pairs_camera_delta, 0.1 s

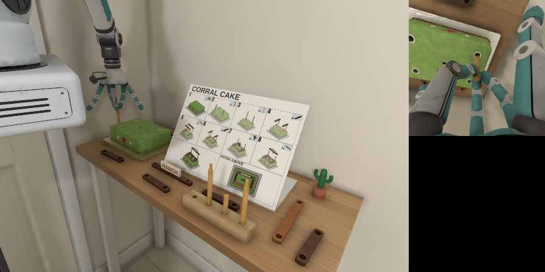R -350 -121 975, -3 92 39, -19 -38 90, 8, tips 0 -12 146, 97 -31 142, 7 10 147, -7 9 147, -94 -31 143. Base. Camera 1257, 3 -92 -39

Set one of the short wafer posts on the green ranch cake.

position x=+0 y=+1 z=+1 rotation rx=+0.3 ry=+0.1 rz=-0.2 grip=-8 thumb thumb_x=+0 thumb_y=+5 thumb_z=-4 index index_x=+5 index_y=-1 index_z=-4 middle middle_x=-4 middle_y=-3 middle_z=-2 ring ring_x=+4 ring_y=-5 ring_z=-3 little little_x=+0 little_y=+0 little_z=+0 | base forward=+0 left=+0 turn_left=+0.0
